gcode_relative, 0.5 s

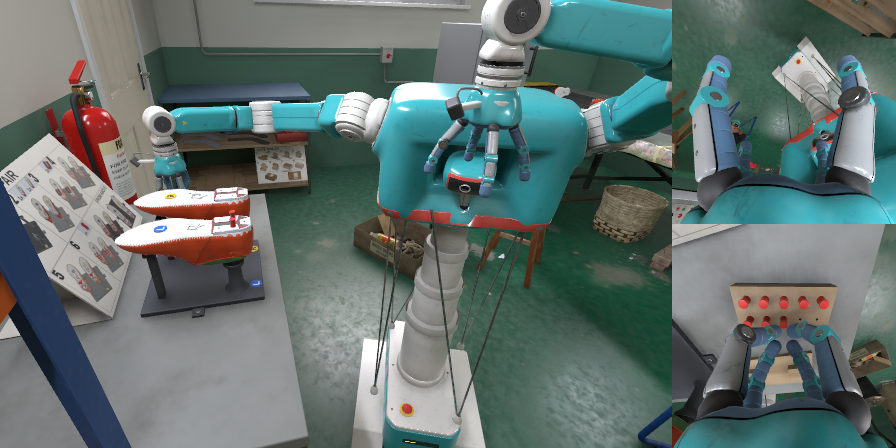R 64 -783 73, -1 1 -100, -86 51 1, 13, tips 0 -13 123, 14 0 123, 0 13 123, -14 0 123. L 350 -56 326, 0 0 -100, 0 -100 0, 126, tips 0 73 123, 73 0 123, 0 -73 123, -73 0 123. Base. Camera 911 -198 535, -85 -12 -51, -16 99 2

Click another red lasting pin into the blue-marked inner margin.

T1 G91 G1 X0.9 Y-0.3 Z-21.3 A-0.6 B-0.4 C-0.5 S13.5
